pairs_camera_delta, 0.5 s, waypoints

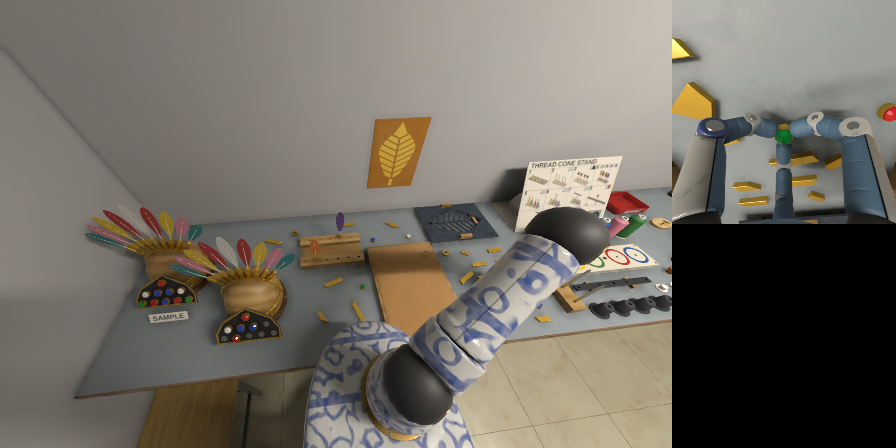R 582 241 790, 1 67 74, -83 -41 38, 16, tips 0 -16 132, 14 7 131, -14 8 131. Base. Camera 1609, 0 -67 -74

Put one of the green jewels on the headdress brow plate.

position x=-163 y=-78 z=+3 rotation rx=-0.1 ry=+0.0 rz=+0.0 grip=-15 thumb thumb_x=+0 thumb_y=+4 thumb_z=-3 index index_x=-7 index_y=-4 index_z=-4 middle middle_x=+8 middle_y=-5 middle_z=-5 | base forward=+0 left=+0 turn_left=+0.0
